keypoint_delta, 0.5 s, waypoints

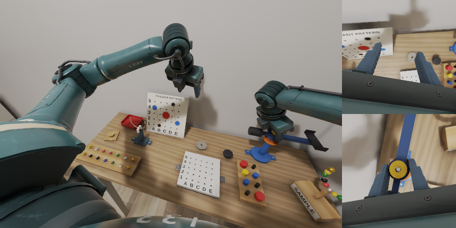R 392 375 344, 51 86 6, 11 0 -99, 35. L 66 250 443, 26 87 42, 84 1 -54, 62. Base. Head 33 39. Camera 513, 0 63 78, 100 0 0

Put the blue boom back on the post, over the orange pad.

R500512500502500490498500510 L500500500 B499500500 E499500
